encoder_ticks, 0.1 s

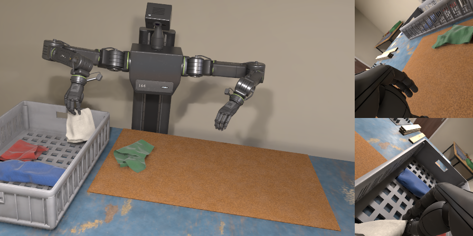R joints 121 70 -112 114 74 -72 57, 517 -318 174, -3 1 -100, 98 -18 -3, 0, tips 9 30 106, 21 39 105, 2 44 107, -11 39 103, -24 40 92. L joints 112 77 -109 108 110 -48 -20, 507 290 148, 10 -10 -99, -70 70 -14, 40, tips 13 -13 104, 17 -65 105, 4 -66 105, -11 -66 102, -23 -67 91. Torso joints 619. Base. Camera 1892 -55 807, -90 10 -41, 6 99 10
3423,2843,778,3342,2885,1232,2692,0,9,30,106,21,39,105,2,44,107,-11,39,103,-24,40,92,3324,2927,808,3276,3294,1503,1818,40,13,-13,104,17,-65,105,4,-66,105,-11,-66,102,-23,-67,91,619,0,0,2048

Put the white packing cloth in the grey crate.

3382,2786,773,3240,2942,1246,2640,0,15,60,93,16,29,100,4,35,102,-11,38,102,-23,40,92,3324,2927,808,3275,3295,1503,1818,40,13,-13,105,18,-65,105,4,-66,105,-11,-66,102,-23,-68,92,619,0,0,2048
